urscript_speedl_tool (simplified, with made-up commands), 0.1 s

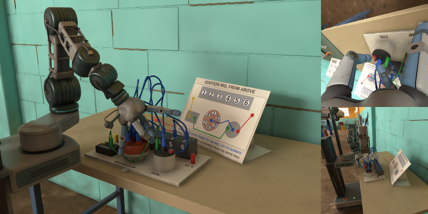R -40 390 1019, 58 82 2, 1 -4 100, 25, tips 0 -22 157, 124 0 138, 0 22 157, -124 0 138. Base. Camera 529, -1 27 96, 100 2 0

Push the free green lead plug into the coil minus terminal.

speedl(in_tool([-0.012, -0.082, -0.022, 0.00, 0.00, 0.00]), a=5)
rq_move(214)
set_thumb([0.000, 0.000, 0.000])
set_index([0.000, 0.000, 0.000])
set_middle([0.000, 0.000, 0.000])
set_ring([0.000, 0.000, 0.000])
set_base([0.000, 0.000, 0.00])
